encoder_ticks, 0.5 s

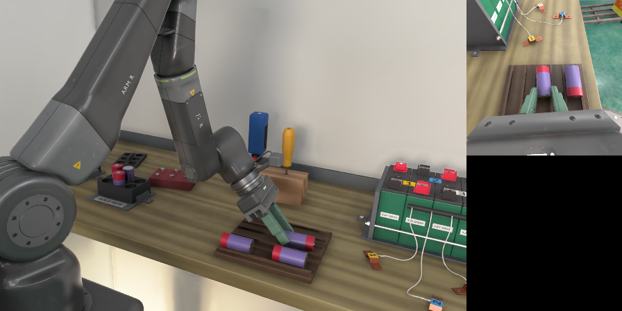R joints 17 47 115 -91 37 151, 466 -263 38, 7 -65 -76, -99 -11 0, 29. Torso joints 432. Base. Camera -277 -483 477, 85 40 -33, 43 -90 4
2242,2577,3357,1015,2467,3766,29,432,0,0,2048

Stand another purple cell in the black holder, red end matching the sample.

2154,2447,3307,1483,2466,3364,0,432,0,0,2048
